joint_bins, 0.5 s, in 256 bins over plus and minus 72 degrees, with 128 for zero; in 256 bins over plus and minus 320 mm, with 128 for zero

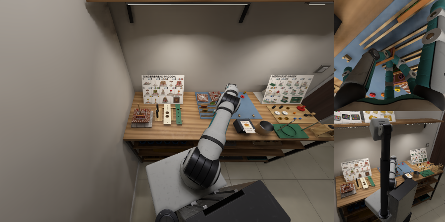R joints 53 79 39 -10 62 -28, 467 -606 911, -12 -8 -99, 93 -35 -9, 4, tips 0 -9 146, 105 -34 136, 6 8 146, -6 8 147, -104 -34 136. Torso joints 821. Base. Camera 13 156 1761, 58 -22 -79, -35 -94 0

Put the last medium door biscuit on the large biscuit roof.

128 126 130 128 128 128 0 128 128 128 127 128 129 128 128 128 128 128 128 132 129 130 128 128 128 128
